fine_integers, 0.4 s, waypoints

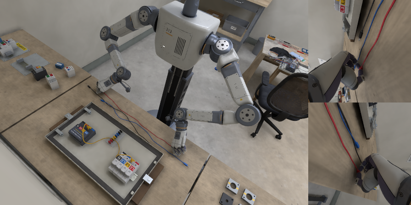R 381 -330 3, -7 -61 -79, 99 -10 0, 0, tips 18 36 107, 19 55 108, 7 43 70, -10 40 62, -21 40 56. L 413 333 3, 0 61 -79, -100 1 0, 0, tips 20 -36 106, 19 -56 108, 6 -45 63, -10 -43 56, -22 -42 51. Base. Camera 938 361 942, -58 -29 -76, -58 80 14
38081,-33025,345,19418,17566,-6730,0,1809,3588,10655,1861,5538,10821,650,4342,6991,-971,4034,6176,-2084,4011,5598,41283,33258,330,-18321,18486,6335,0,2029,-3640,10636,1857,-5565,10815,613,-4457,6291,-1003,-4325,5574,-2209,-4160,5055,0,0,0

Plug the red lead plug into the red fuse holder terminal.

38098,-33029,427,19418,17566,-6737,0,2115,5989,8938,2410,3378,9089,653,4344,6547,-964,4077,5747,-2083,4035,5368,41295,33262,397,-18315,18481,6344,0,2130,-5939,9036,2422,-3414,9026,613,-4461,6286,-1014,-4341,5563,-2179,-4161,5043,-1,17,-1
